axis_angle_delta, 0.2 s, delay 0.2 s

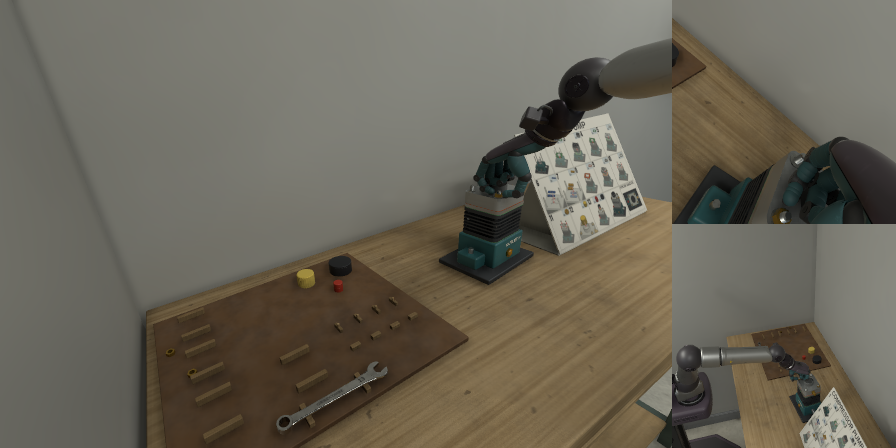R 585 -153 172, 0 0 -100, 100 7 0, 8, tips 17 31 107, 18 63 108, 6 44 74, -10 41 65, -22 39 60. Base. Camera 183 429 417, 82 -42 -40, -48 -87 -9

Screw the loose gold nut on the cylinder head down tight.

position: 0.1 0.2 0.0; rotation: -0.01 0.00 1.00 29.1; gripper: 0.8; thumb: 0.0 0.0 -0.1; index: 0.0 0.0 0.0; middle: 0.0 0.0 0.0; ring: 0.0 -0.1 0.0; little: 0.1 0.0 -0.1
base: 0.0 0.0 0.0
